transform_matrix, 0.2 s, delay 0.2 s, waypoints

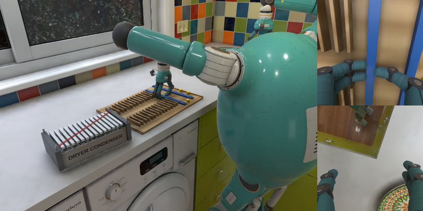R 311 -348 201, 1 1 -100, 84 54 1, 126, tips 0 -75 146, 12 74 147, -12 74 147. L 435 170 7, 0 1 -100, 27 -96 -1, 11, tips 0 15 128, 12 -13 130, -12 -13 129. Base. Camera -514 767 525, 77 -46 -45, -52 -85 -3
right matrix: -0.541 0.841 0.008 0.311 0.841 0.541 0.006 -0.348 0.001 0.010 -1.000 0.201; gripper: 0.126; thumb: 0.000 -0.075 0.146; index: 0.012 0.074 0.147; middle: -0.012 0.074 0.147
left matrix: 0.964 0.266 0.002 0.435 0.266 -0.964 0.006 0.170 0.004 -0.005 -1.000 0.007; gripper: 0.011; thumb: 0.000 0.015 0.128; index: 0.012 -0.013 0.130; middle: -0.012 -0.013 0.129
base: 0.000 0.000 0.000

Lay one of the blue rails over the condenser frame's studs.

right matrix: -0.542 0.841 0.008 0.311 0.841 0.542 0.007 -0.347 0.001 0.010 -1.000 0.202
left matrix: 0.965 0.264 0.000 0.435 0.264 -0.965 0.006 0.170 0.002 -0.006 -1.000 0.011; gripper: 0.000; thumb: 0.000 0.004 0.122; index: 0.012 -0.003 0.126; middle: -0.012 -0.004 0.125
